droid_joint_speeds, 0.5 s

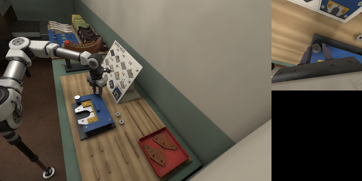R joints -85 109 83 117 70 88 -69, 625 168 85, 0 0 -100, 60 -80 0, 36. Torso joints 571. Base. Camera 533 -443 649, 39 65 -65, 91 -40 15

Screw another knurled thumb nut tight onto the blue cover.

[0.00, -0.03, -0.02, 0.00, 0.02, 0.02, -1.56, 1.00, 0.001, 0.000, 0.000, 0.000]
